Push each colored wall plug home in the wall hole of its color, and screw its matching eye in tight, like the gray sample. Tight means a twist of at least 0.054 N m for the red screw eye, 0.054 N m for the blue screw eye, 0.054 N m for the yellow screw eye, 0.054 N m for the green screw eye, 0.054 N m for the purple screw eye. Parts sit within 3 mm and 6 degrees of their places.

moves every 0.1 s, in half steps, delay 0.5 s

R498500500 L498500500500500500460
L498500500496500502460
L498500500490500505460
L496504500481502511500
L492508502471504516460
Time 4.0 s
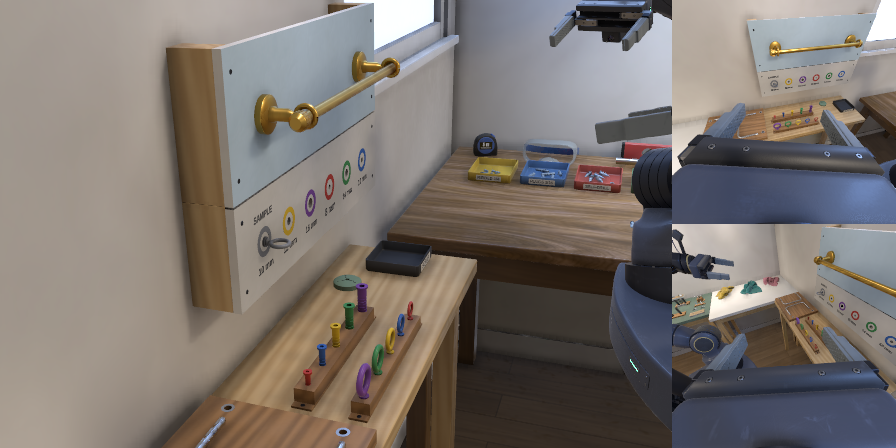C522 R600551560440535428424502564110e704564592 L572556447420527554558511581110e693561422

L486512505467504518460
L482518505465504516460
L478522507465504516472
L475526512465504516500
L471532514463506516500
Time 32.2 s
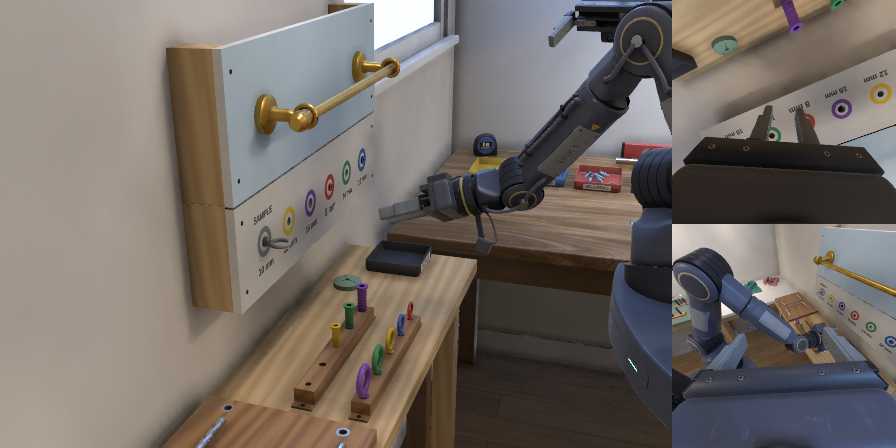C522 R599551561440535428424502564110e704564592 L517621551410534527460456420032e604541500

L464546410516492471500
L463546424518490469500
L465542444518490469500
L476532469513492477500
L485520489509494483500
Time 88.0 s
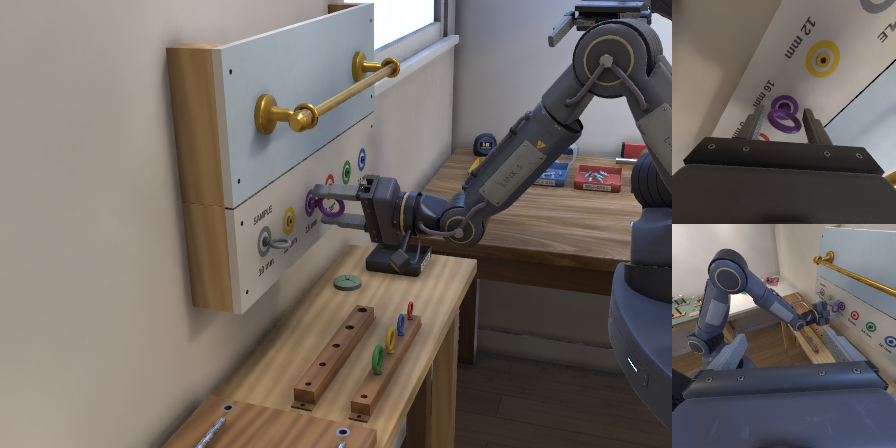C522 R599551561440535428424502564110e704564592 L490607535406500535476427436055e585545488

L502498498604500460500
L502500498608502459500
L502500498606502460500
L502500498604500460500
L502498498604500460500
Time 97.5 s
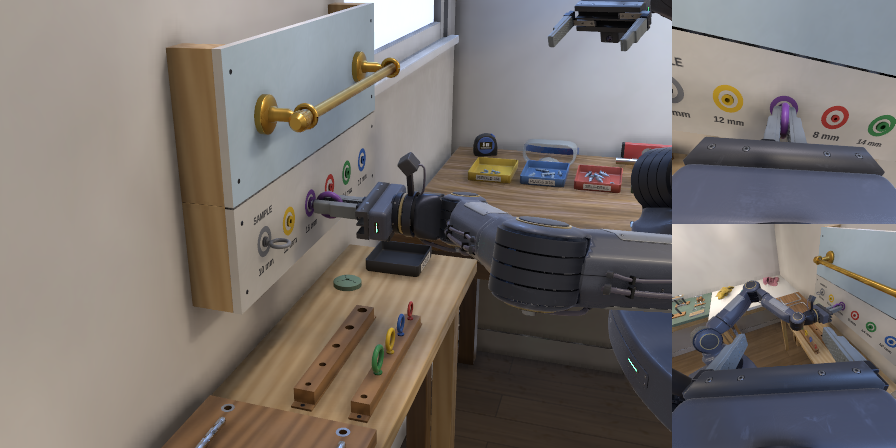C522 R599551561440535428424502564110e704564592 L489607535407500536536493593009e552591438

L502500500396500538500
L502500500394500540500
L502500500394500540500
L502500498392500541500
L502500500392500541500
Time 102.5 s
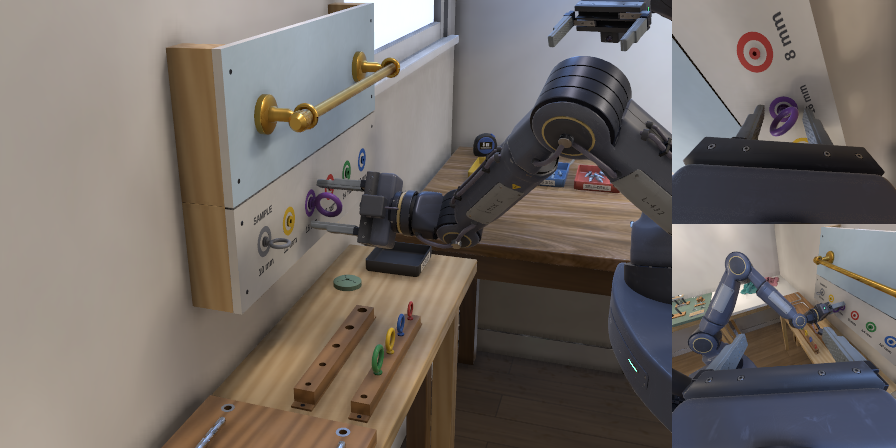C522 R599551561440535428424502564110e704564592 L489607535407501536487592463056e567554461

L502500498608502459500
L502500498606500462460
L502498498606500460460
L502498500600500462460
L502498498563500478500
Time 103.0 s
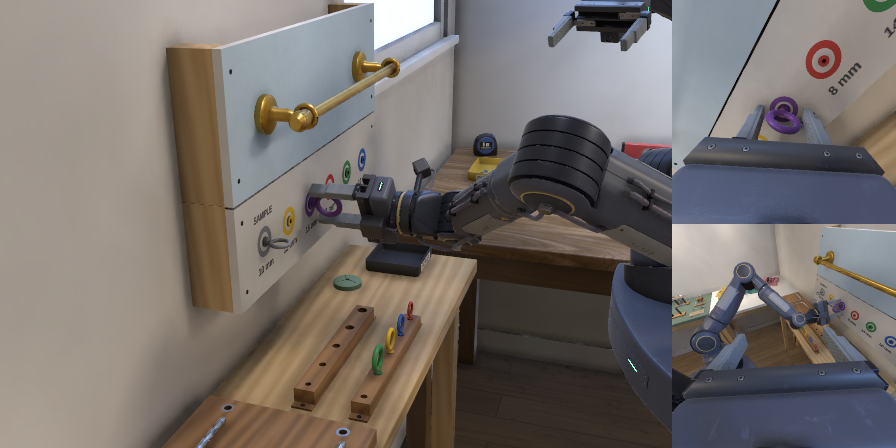C522 R599551561440535428424502564110e704564592 L489607535407500536522580556056e559567449

L502498498524500493460
hold
hold
hold
hold
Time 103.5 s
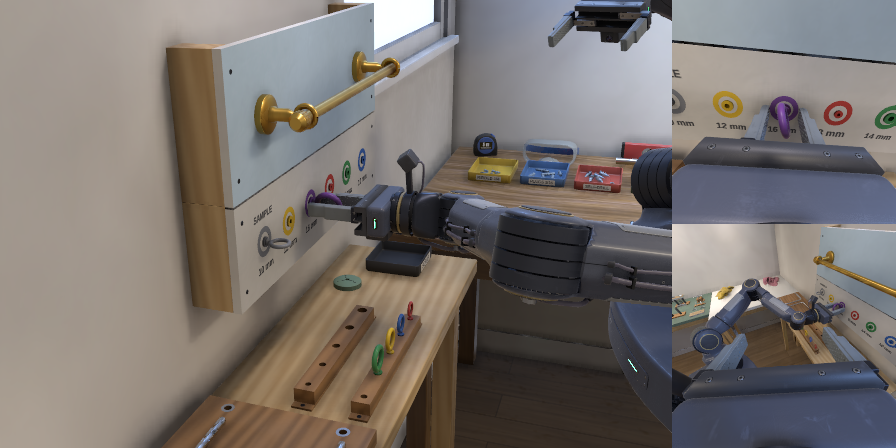C522 R599551561440535428424502564110e704564592 L488607535407500536536491593027e552591438

L502498498459500517500
L502498498418500533500
L502498500402500538500
L502498500402500538500
L502498500400500538500
L502498500402500538500
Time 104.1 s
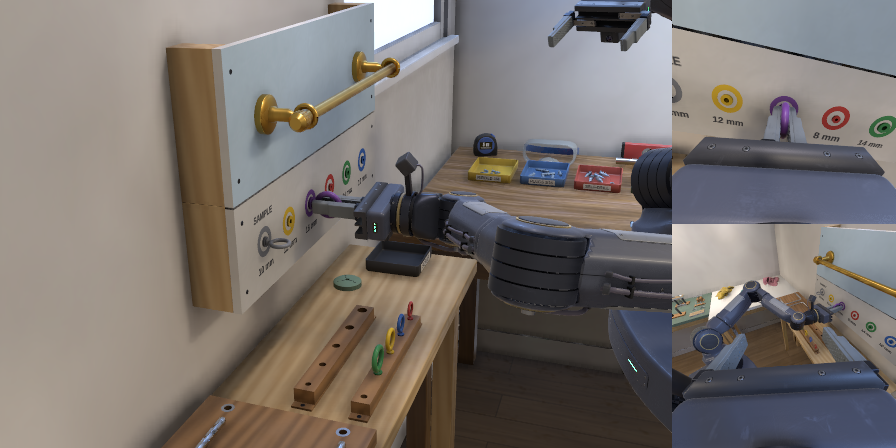C522 R599551561440535428424502564110e704564592 L489607535407500536536492593009e552591438

L502498500402500538500
L502498500406500536500
L502498500424500529500
L502498500447500519500
L502500500473500510500
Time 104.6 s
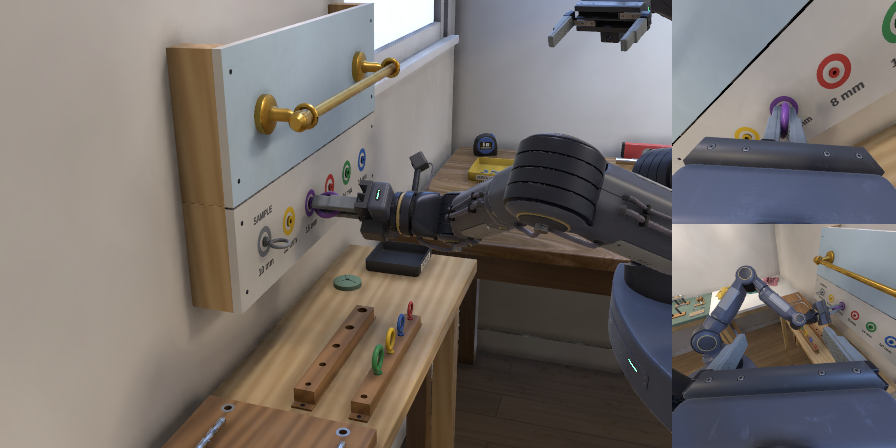C522 R599551561440535428424502564110e704564592 L488607535407500536523577559009e557571446

hold
hold
L502500500496502502515
hold
hold
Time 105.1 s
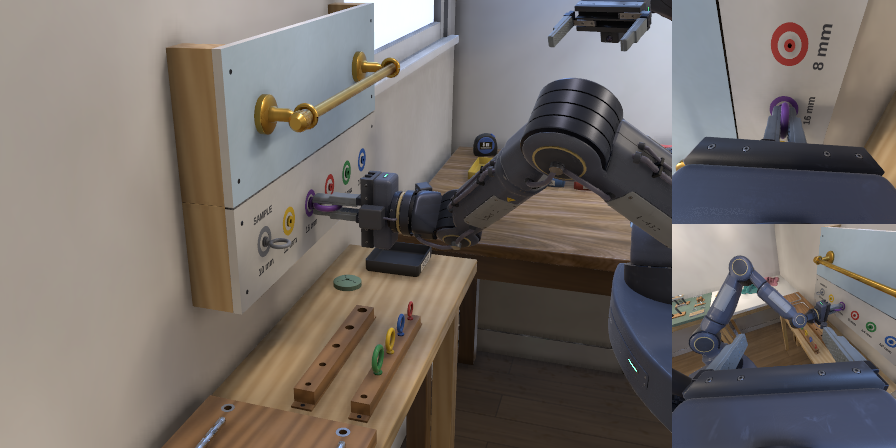C522 R599551561440535428424502564110e704564592 L488607535407500536499600498009e563559456

hold
L502498498
hold
hold
hold
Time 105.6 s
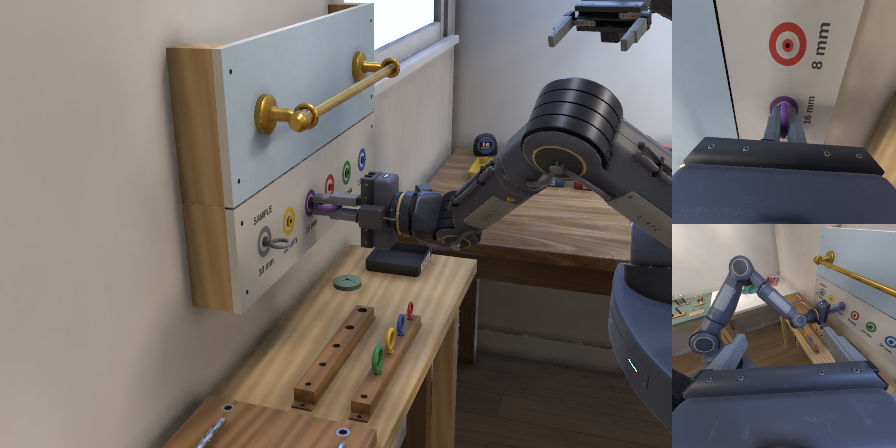C522 R599551561440535428424502564110e704564592 L488607535407500536499600496011e563559456

L519498491
L539498484500498498500
L553500475495494488500
L554506471491490479500
L548510469488488471500
L540516466486488467500
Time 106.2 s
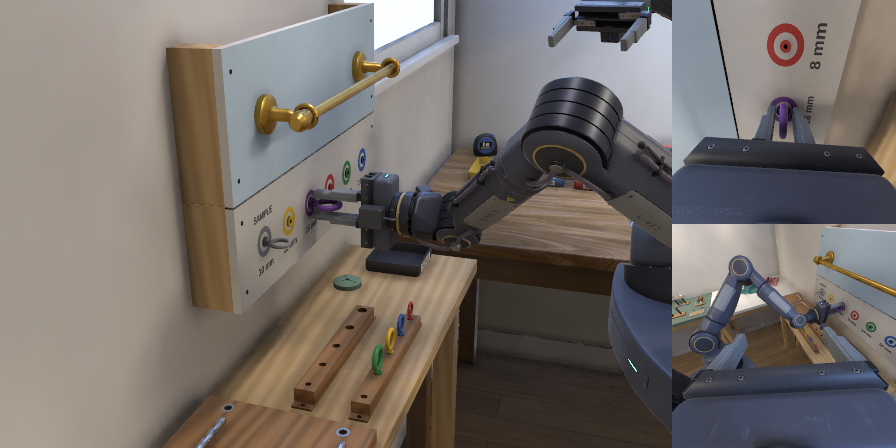C522 R599551561440535428424502564110e704564592 L490607535407500537498600495024e564558456

L534518462486488465500
L528522458486488465500
L523526457484490465500
L519528455484490465500e527480482
L515530451484492465500
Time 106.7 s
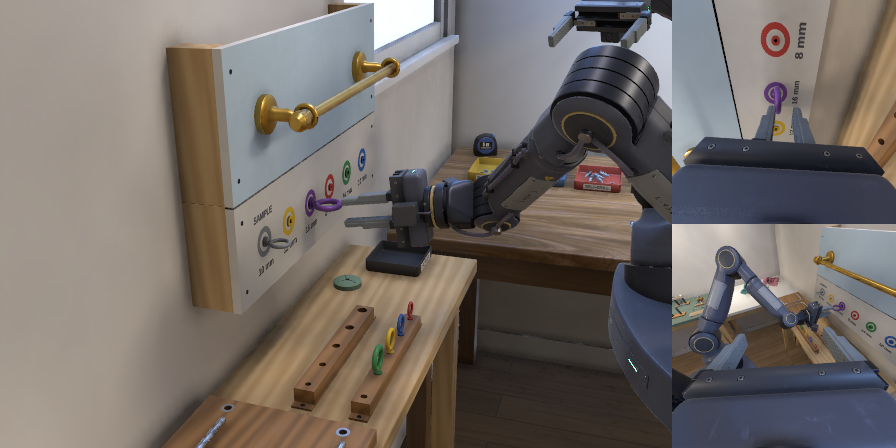C522 R599551561440535428424502564110e704564592 L502610528406522528519597487024e573548453

L511532451484494465500
L509532451486496465500
L507534451486498463500
L505538452488498463500
L505538454490500463500
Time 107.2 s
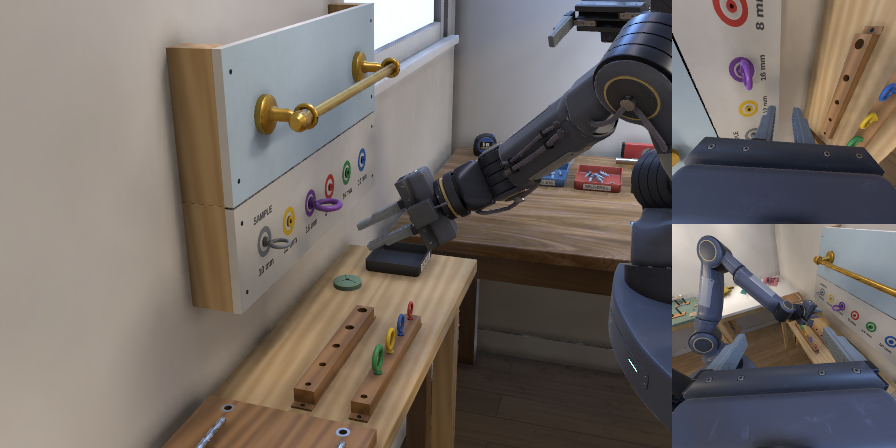C522 R599551561440535428424502564110e704564592 L508617516417553514550584477024e582541448

L503538458490502463500
L504538460492502460500
L504538464494502460500
L502538466494504460500
L502536472496504460500
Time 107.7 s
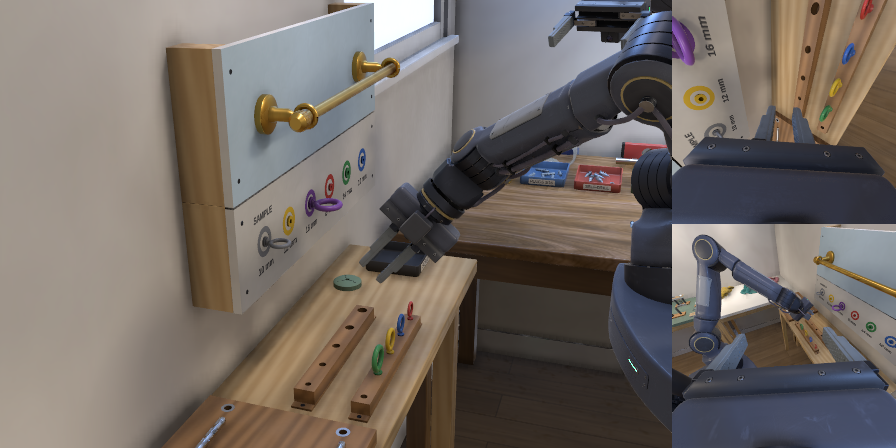C522 R599551561440535428424502564110e704564592 L509625505436576506572563470024e583541445

L505536476498502460500
L505534482498500462500
L507530488500500464500
L508524492500502470500
L506516496499502480500
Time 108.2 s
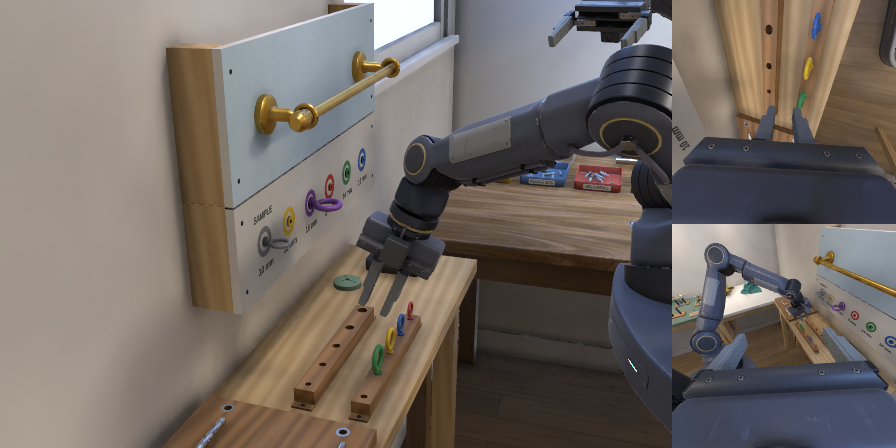C522 R599551561440535428424502564110e704564592 L510635496467594501588532465024e575548439

L504506498499500490500
hold
hold
hold
L502512500
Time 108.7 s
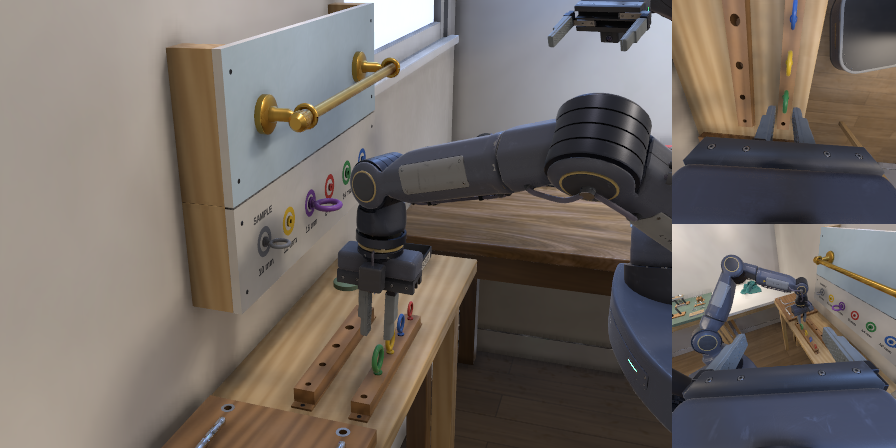C522 R599551561440535428424502564110e704564592 L511643492498600501593502464024e565559439

L502526500
L502538498
L500540498
L500540500
L502534500
L502524500
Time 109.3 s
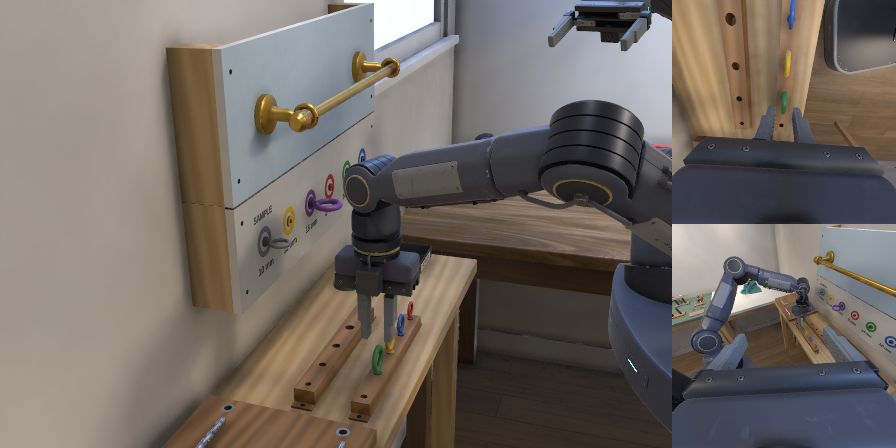C522 R599551561440535428424502564110e704564592 L511644492500600500593500464024e564562440

L502514498
hold
L502500500
L502498500500500500476
hold
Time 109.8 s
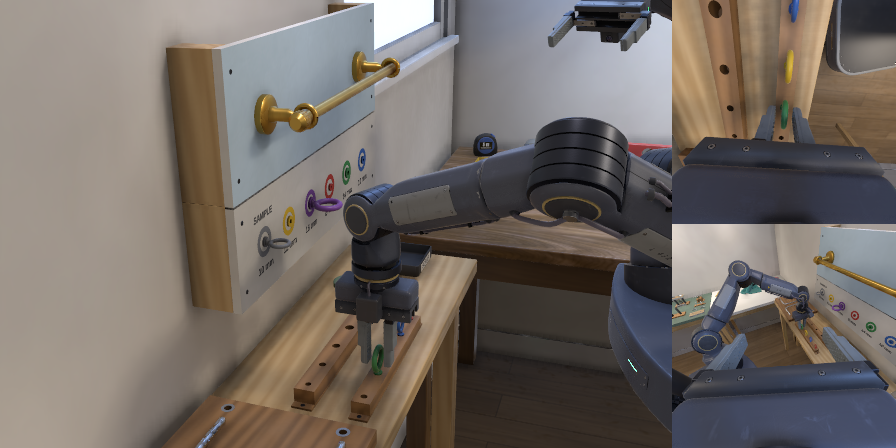C522 R599551561440535428424502564110e704564592 L511655492500600500593500464024e561566440

hold
hold
hold
hold
hold
hold
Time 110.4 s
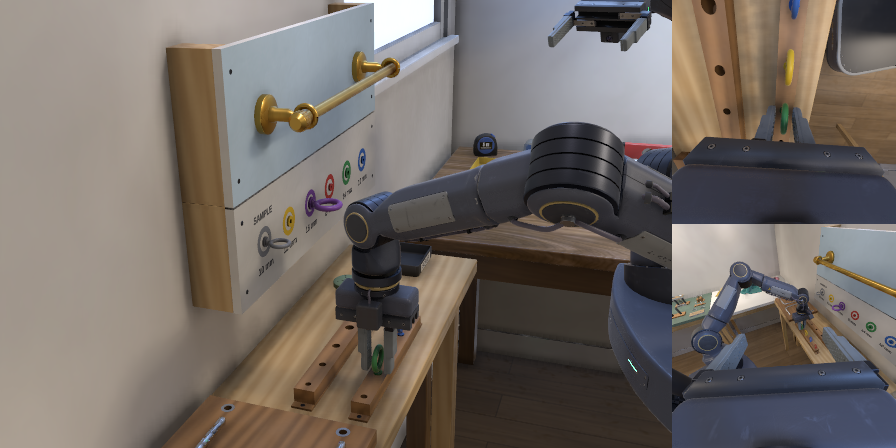C522 R599551561440535428424502564110e704564592 L511657492500600500593500464020e560567440

L502480500
L502460500500500502500
L500448504503500514500
L499446512506500526500
L497446524506498534500
L500450534508498536500
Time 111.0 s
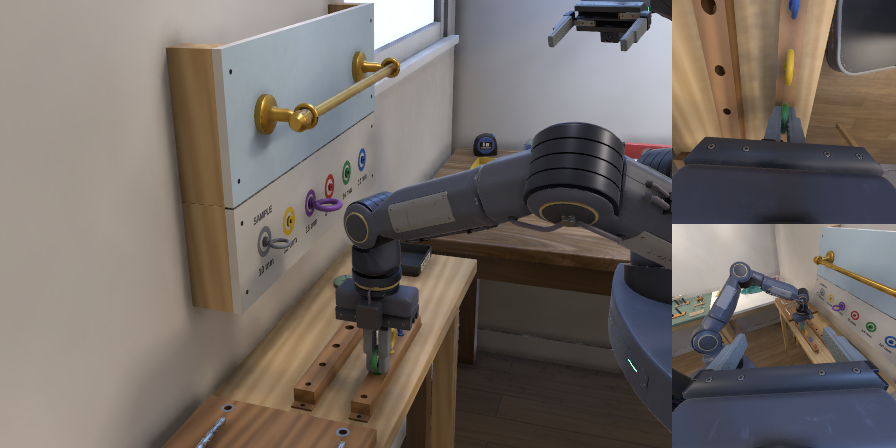C522 R599551561440535428424502564110e704564592 L511657492500600500593500464008e560567440

L503452546508498538500
L503452556508498538500
L506452568510498537500
L509452576510500535500
L509454582510500535500
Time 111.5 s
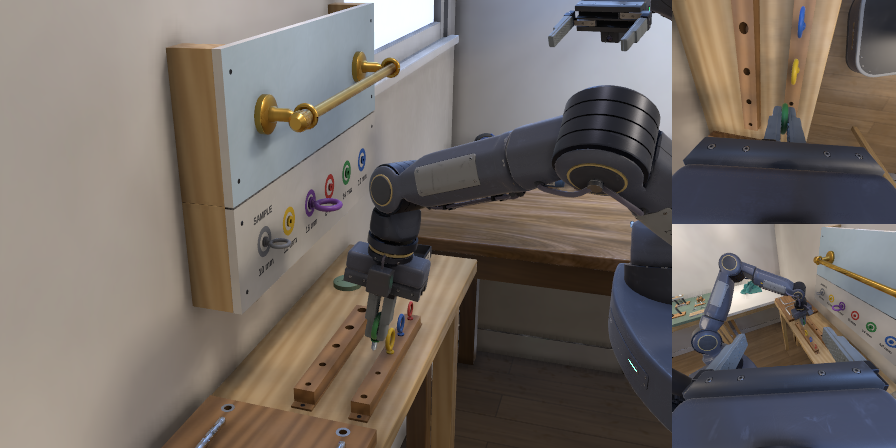C522 R599551561440535428424502564110e704564592 L510644496481598504592519465008e567558438

L509454590512498537500
L512456593514498537500
L510458592514500535500
L508458594514500535500
L508458594514500535500
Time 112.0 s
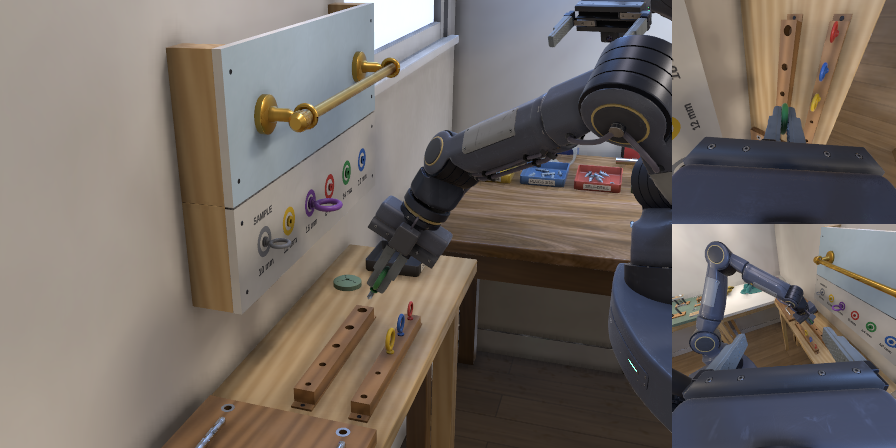C522 R599551561440535428424502564110e704564592 L511631513450586511580551469008e576546445

L508462592516502535500
L505464586516502535500
L501466582516502535500
L501468578516504535500
L498472568516506535500
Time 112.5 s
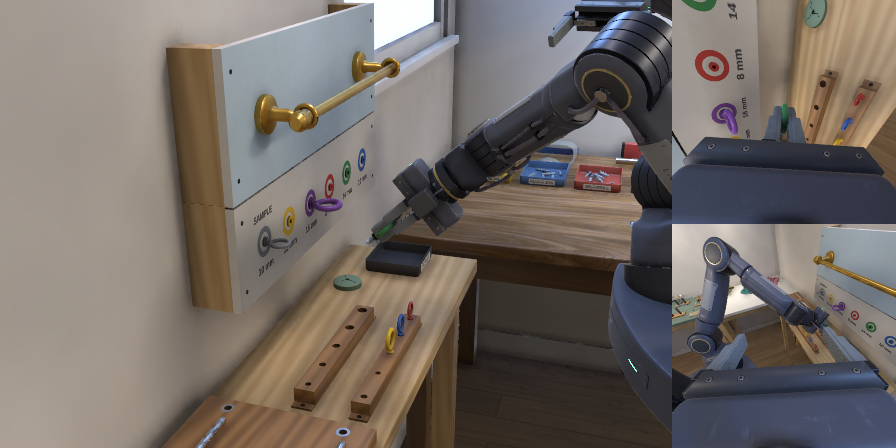C522 R599551561440535428424502564110e704564592 L513620539425563520559578477008e579542462

L494474558516506535500
L489478547516506535500
L486482537514506535500
L487486523510504527500
L491490511507504520500
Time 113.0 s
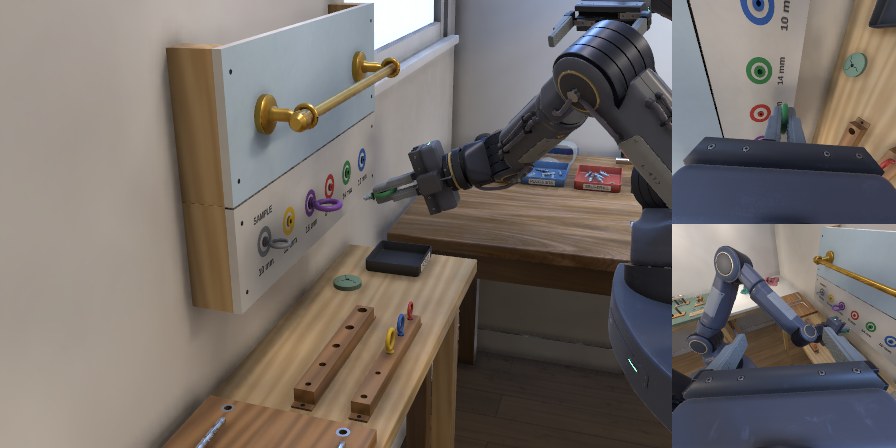C522 R599551561440535428424502564110e704564592 L514612561410533529531594488008e579547479

hold
hold
hold
hold
L496498500
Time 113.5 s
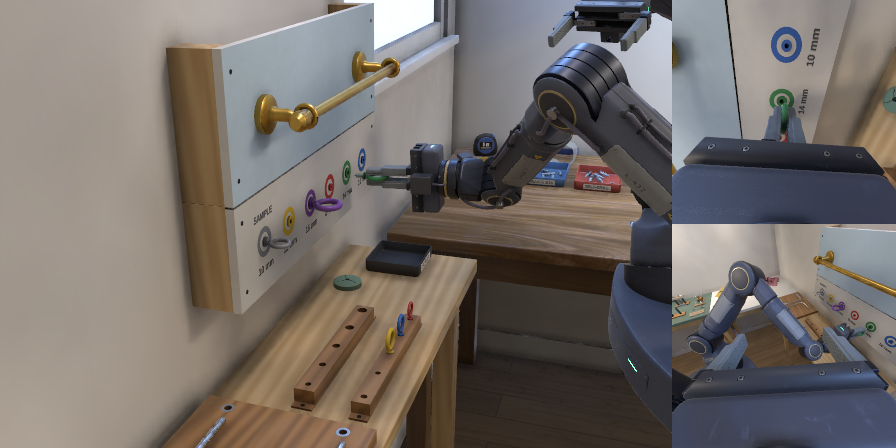C522 R599551561440535428424502564110e704564592 L511607572407502536501600499008e576556492

L492498502
L488500503
L486498503
L484498503
L486498503
L492498502
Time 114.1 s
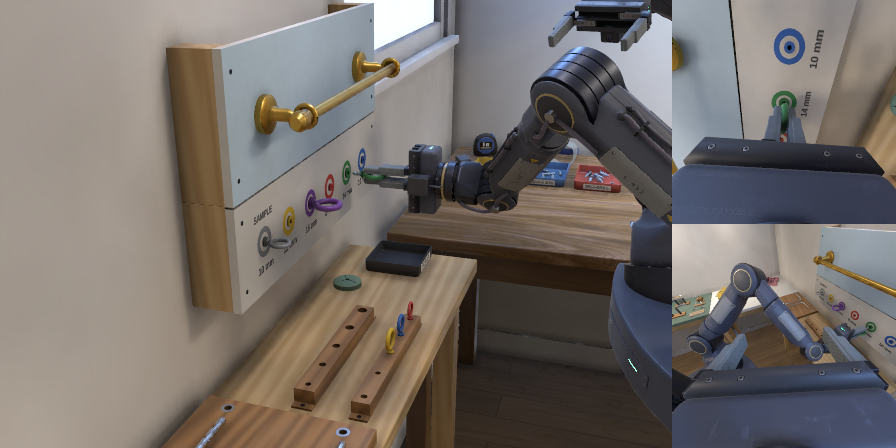C522 R599551561440535428424502564110e704564592 L510607572407501536500600500008e575556492

hold
hold
hold
L500498500457500517500
L500500500414500533500
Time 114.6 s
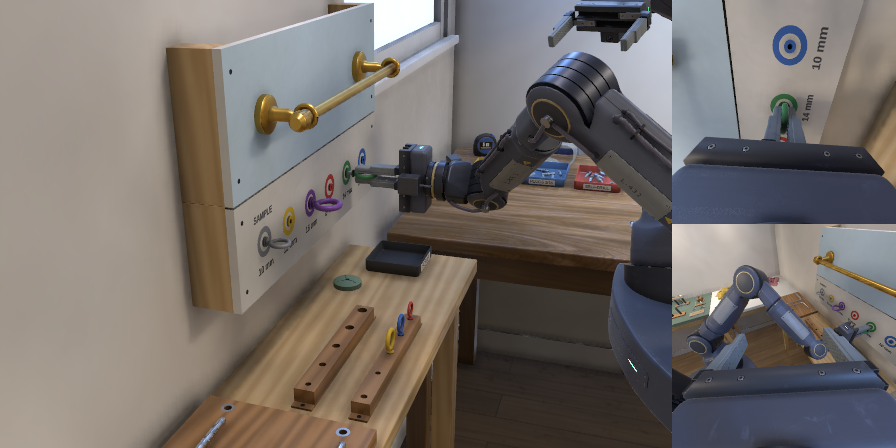C522 R599551561440535428424502564110e704564592 L506607574407500536500600500008e574558493

L500500500394500540500
L500500500390500543500
L500500500392500543500
L500500500392500541500
L500500500390500543500
L500500500392500543500
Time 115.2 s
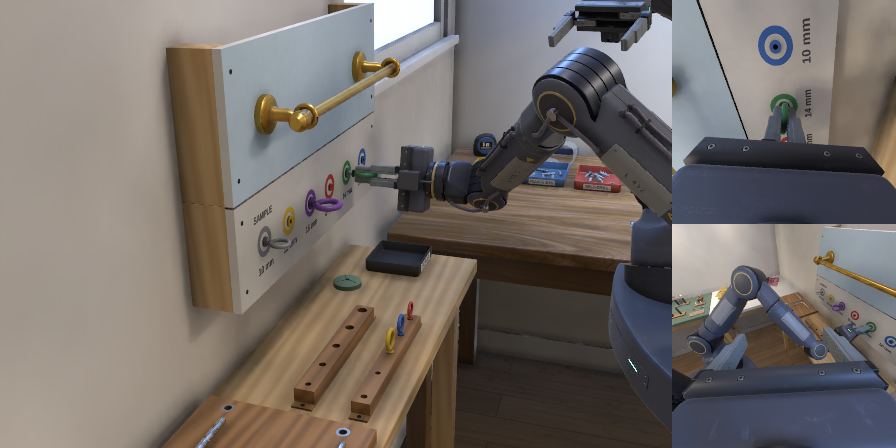C522 R599551561440535428424502564110e704564592 L506607574407500536489595471008e578556495

L500500500392500543500
L500500500392500543500
L500500500390500543500
L500500500392500541500
L500500500392500541500
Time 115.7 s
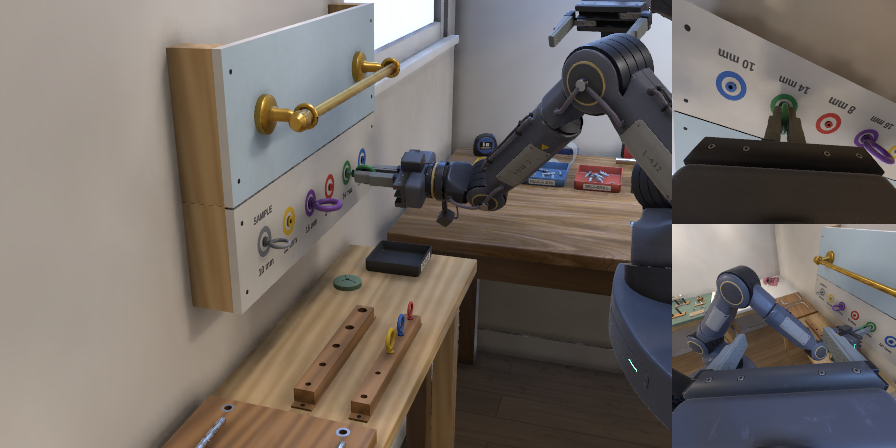C522 R599551561440535428424502564110e704564592 L506607574407500536465521409008e590552504

L500500500392500543500
L500500500392502543500
L500500500394502540500
L500500500392500541500
L500500500392500543540
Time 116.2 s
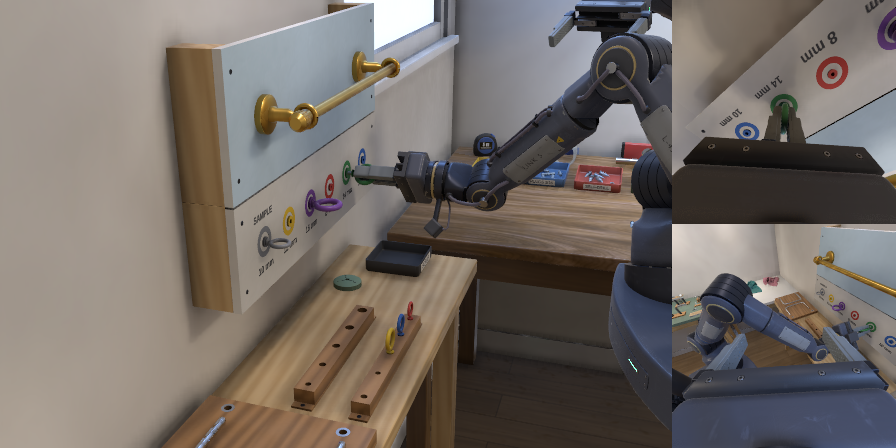C522 R599551561440535428424502564110e704564592 L506607574407500536479419446008e605554516

L500500500392502543540
L500498500406502536540
L500498500476500507540e508508506
L500500500559500478540
L498498496600500462533
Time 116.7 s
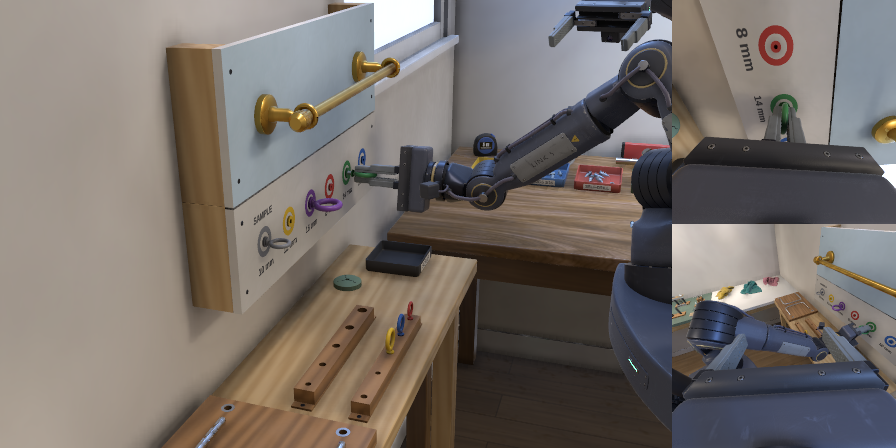C522 R599551561440535428424502564110e704564592 L506607574407500536511405529008e616560524

L500498496606502460500
L502496498608500459500
L502500498608500459500
L500500498608500459500
L500500498606502460500
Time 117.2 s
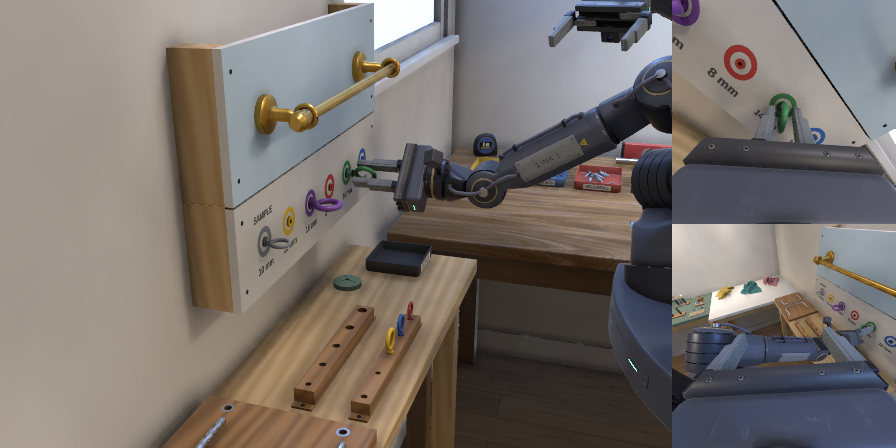C522 R599551561440535428424502564110e704564592 L506607574407500535523425562032e622564528

L500498498604502460500
L502498498606500460500
L502498498608500457500
L500498498608502459500
L500498496608500459500
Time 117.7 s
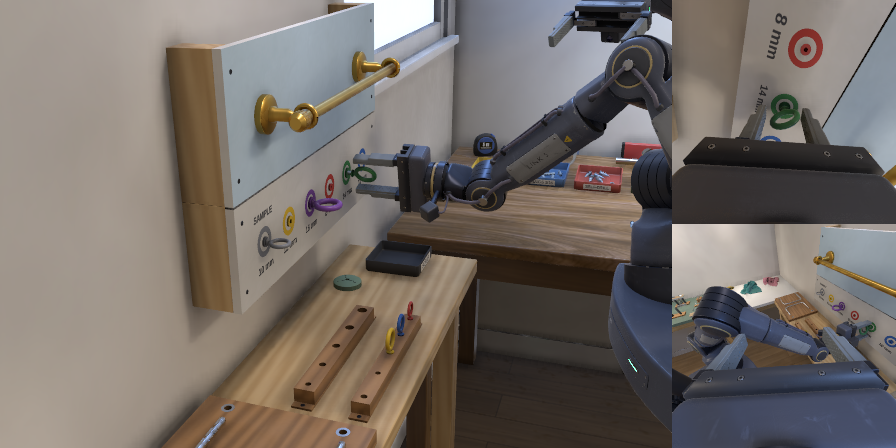C522 R599551561440535428424502564110e704564592 L506607574406500535485409461050e604554516

L500500498608500459500
L502498500606502460500
L502500498606502460500
L502498498608500459500
L500498498608500459500
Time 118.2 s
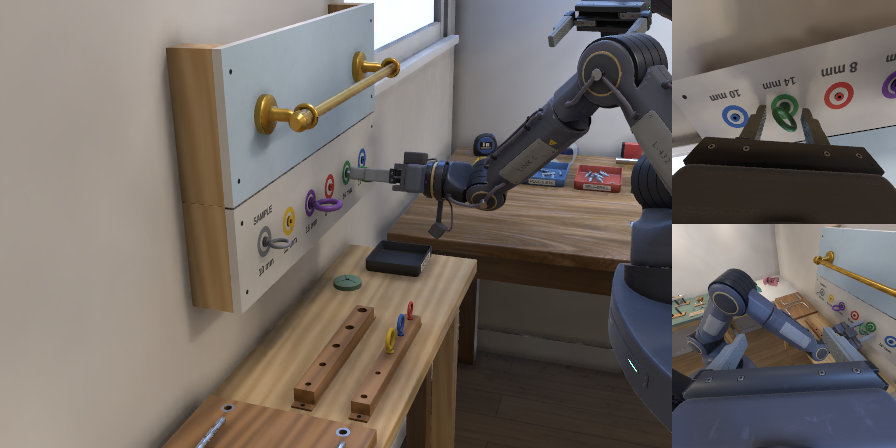C522 R599551561440535428424502564110e704564592 L506607574407500536465480408050e594552508

L500498498606500460500
L502500498608502459500
L502500498608500459500
L502500498606500460500
L500498498606500460500
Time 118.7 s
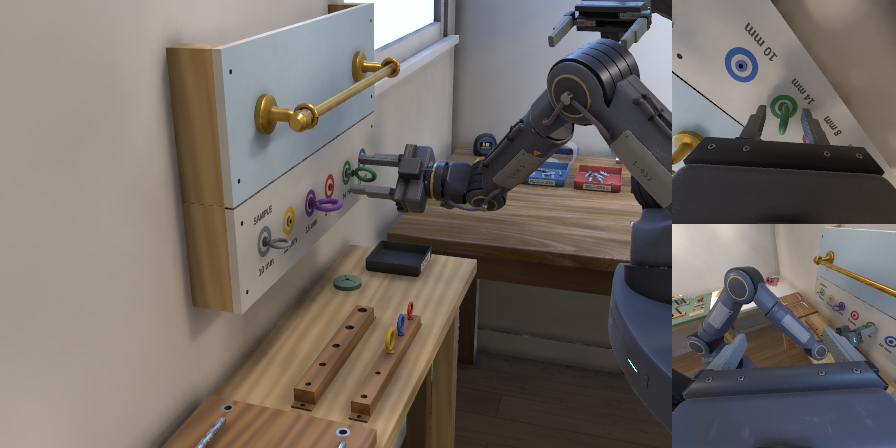C522 R599551561440535428424502564110e704564592 L506607574406500535480582446050e579556497

L500498498606500460500
L502498498606500462500
L502498498606500462500
L502500498608500459500
L500498498608500459460
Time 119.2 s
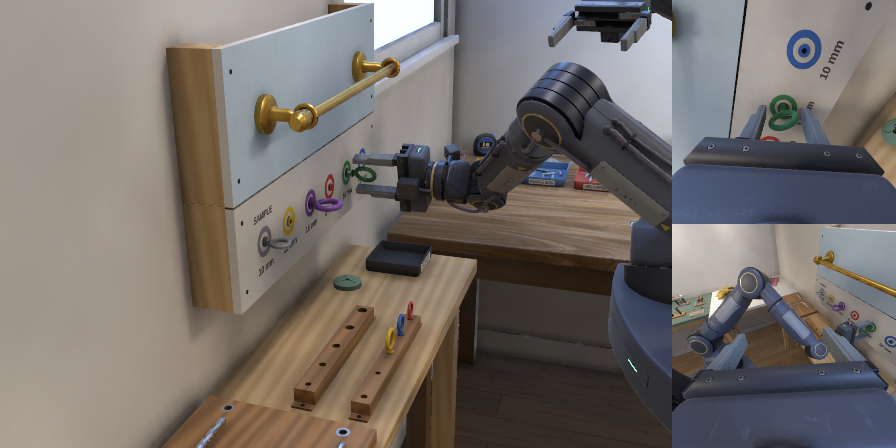C522 R599551561440535428424502564110e704564592 L506607574407500536515591539050e568563488

L502498498606500462460
L502498498600500462460
L502498498565500476500
hold
L502498498504500500462
